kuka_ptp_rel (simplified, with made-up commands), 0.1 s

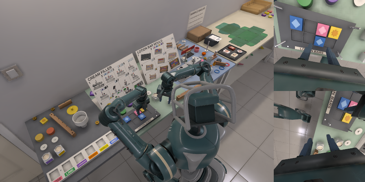R joints 104 39 -79 122 -70 101 -34, 337 -121 166, 0 0 -100, 87 49 0, 48. L joints 122 14 -117 100 -60 69 73, 413 23 91, 0 0 -100, 0 -100 0, 48. Torso joints 249. Base. Camera -143 440 1056, 56 -39 -73, -61 -79 -5

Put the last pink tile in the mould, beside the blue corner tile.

; hold
